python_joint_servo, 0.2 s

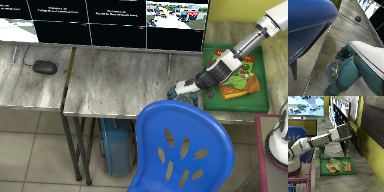R joints -80 -67 -115 139 46 -33 -103, 638 -344 18, 1 9 -100, 98 -18 0, 84, tips 15 -3 124, 21 96 125, 4 96 125, -12 97 122. Camera 727 697 1490, 4 -59 -81, -100 -6 0
arm.servo_j([-1.398, -1.162, -2.000, 2.418, 0.800, -0.576, -1.793])
arm.gripper.move(0.084)
arm.move_thumb(0.015, -0.003, 0.124)
arm.move_index(0.021, 0.096, 0.125)
arm.move_middle(0.004, 0.096, 0.125)
arm.move_ring(-0.012, 0.097, 0.122)

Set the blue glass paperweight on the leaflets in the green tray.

arm.gripper.move(0.067)
arm.move_thumb(0.015, 0.010, 0.124)
arm.move_index(0.021, 0.083, 0.125)
arm.move_middle(0.004, 0.084, 0.125)
arm.move_ring(-0.012, 0.085, 0.122)
